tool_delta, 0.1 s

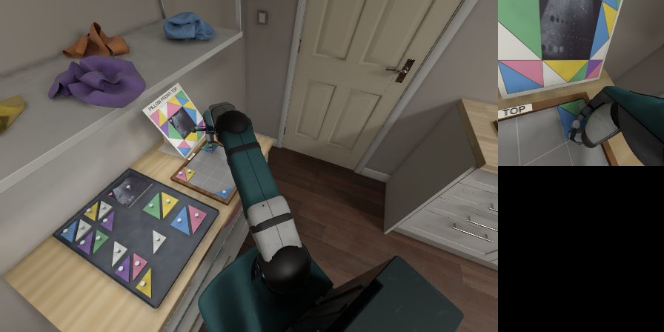R -203 729 759, -6 97 -25, -17 24 96, 9, tips 15 29 125, 16 62 126, 7 44 71. Base. Camera 769, 0 76 65, 100 0 0

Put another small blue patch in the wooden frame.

R500500500500500500502t500499500i499503500m500500502 B500500500
